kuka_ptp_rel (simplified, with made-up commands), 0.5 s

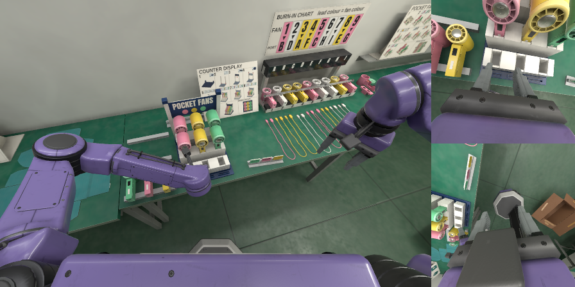R joints 114 87 88 130 55 134 -140, 358 -330 373, 0 0 -100, -71 -71 0, 64. L joints 82 30 66 122 1 105 85, 438 88 132, 57 16 -80, 26 -97 -1, 46. Torso joints 834. Base. Head 0 54. Camera 123 0 760, 58 0 -81, 0 -100 0

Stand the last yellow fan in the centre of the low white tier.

R: PTP_REL {A1 -0.03, A2 -0.07, A3 -0.03, A4 -0.10, A5 0.00, A6 -0.05, A7 0.00}
L: PTP_REL {A1 -0.69, A2 17.55, A3 9.42, A4 -13.34, A5 47.33, A6 -9.48, A7 -36.40}
